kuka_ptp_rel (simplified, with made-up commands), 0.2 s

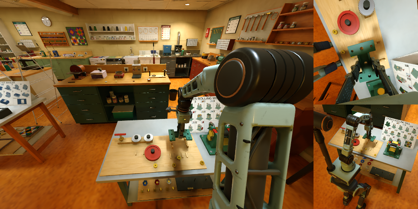R joints 2 21 9 105 -5 55 -86, 492 37 165, 0 -2 -100, 100 9 0, 40. Torso joints 341. Base. Camera 10 143 679, 84 8 -54, 9 -100 0

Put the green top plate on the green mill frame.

PTP_REL {A1 4.39, A2 -0.06, A3 -0.81, A4 -2.06, A5 0.93, A6 1.60, A7 -6.45}
GRIP(26.4)
